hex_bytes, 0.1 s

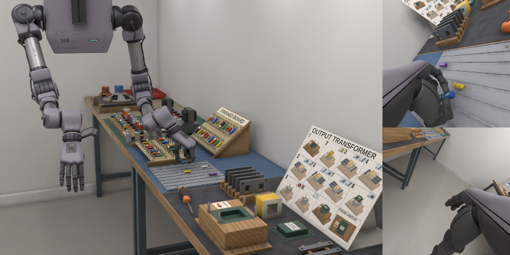R -386 615 1507, -1 100 0, 24 0 -97, 96, tips 15 -12 123, 26 105 124, 5 106 125, -16 106 122, -40 102 103. L -20 677 1870, 0 100 0, -93 0 36, 1, tips 15 -34 108, 22 -56 109, 5 -43 67, -12 -41 58, -27 -38 54. Base. Camera 1516, 0 27 96, 100 -1 0

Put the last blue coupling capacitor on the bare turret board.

8008008008008008000008008008008008008008008008008008008008008008007AF8357C97DB7EA873FFF8008008008008008008008008007FF7F67F0800800800800800800
